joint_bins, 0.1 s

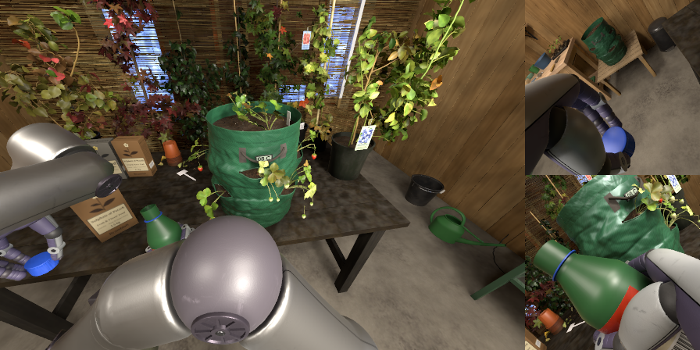R joints -66 46 109 89 -89 32, 419 77 246, 93 26 -25, 29 -95 10, 43, tips 18 25 135, 26 89 137, 6 81 137, -15 84 133. L joints -28 17 99 -49 103 124, 415 294 308, -9 7 -99, 1 -100 -7, 30, tips 16 -28 137, 25 -74 138, 6 -76 138, -13 -68 134. Camera 50 -36 660, 74 -33 -59, -41 -91 0

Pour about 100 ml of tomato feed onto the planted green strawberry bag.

130 117 129 133 124 108 68 128 128 128 128 128 128 128 128 128 128 128 128 128 128 128 128 128 128 37 128 128 128 128 128 128 128 128 128 128 128 128
